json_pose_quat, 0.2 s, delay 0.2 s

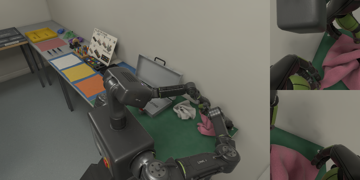R 665 -84 33, 1 -2 -100, 99 -17 1, 48, tips 15 15 124, 24 78 126, 6 78 125, -10 40 66, -21 39 59. L 662 69 54, 0 0 -100, -85 52 0, 0, tips 17 -49 122, 23 -62 124, 4 -52 124, -10 -43 56, -22 -42 51. Base. Camera -154 -446 937, 39 68 -62, 86 -51 -2
{"right": {"position": [0.665, -0.084, 0.033], "rotation": [0.010, 0.765, 0.644, -0.001], "gripper": 0.048, "thumb": [0.015, 0.015, 0.124], "index": [0.024, 0.078, 0.126], "middle": [0.006, 0.078, 0.125], "ring": [-0.010, 0.040, 0.066], "little": [-0.021, 0.039, 0.059]}, "left": {"position": [0.662, 0.069, 0.054], "rotation": [0.001, -0.488, 0.873, -0.002], "gripper": 0.000, "thumb": [0.017, -0.049, 0.122], "index": [0.023, -0.062, 0.124], "middle": [0.004, -0.052, 0.124], "ring": [-0.010, -0.043, 0.056], "little": [-0.022, -0.042, 0.051]}, "base": [0.000, 0.000, 0.000]}

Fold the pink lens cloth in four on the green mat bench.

{"right": {"position": [0.665, -0.085, 0.024], "gripper": 0.047, "index": [0.024, 0.078, 0.125]}, "left": {"thumb": [0.019, -0.073, 0.109], "index": [0.022, -0.051, 0.120], "middle": [0.005, -0.040, 0.118], "little": [-0.021, -0.042, 0.051]}}
